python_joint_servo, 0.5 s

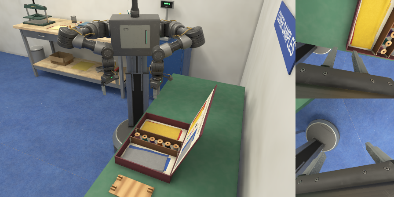R joints 100 23 -114 129 -69 -4 143, 390 -169 1003, 0 -1 -100, 77 -64 0, 110. L joints 100 19 -113 111 -68 2 66, 469 141 1008, 0 0 -100, 91 -42 0, 41. Torso joints 838. Base. Camera 1623 54 1752, -83 2 -56, 2 100 0
right.servo_j([1.752, 0.400, -1.989, 2.258, -1.201, -0.078, 2.497])
right.gripper.move(0.110)
left.servo_j([1.753, 0.336, -1.972, 1.936, -1.189, 0.041, 1.144])
left.gripper.move(0.041)
torso.move(0.838)
base.move(0.000, 0.000, 0.000)

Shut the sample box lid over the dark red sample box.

right.servo_j([1.750, 0.401, -1.990, 2.248, -1.200, -0.074, 2.486])
left.servo_j([1.751, 0.334, -1.973, 1.924, -1.187, 0.045, 1.135])
base.move(-0.114, 0.000, -0.001)
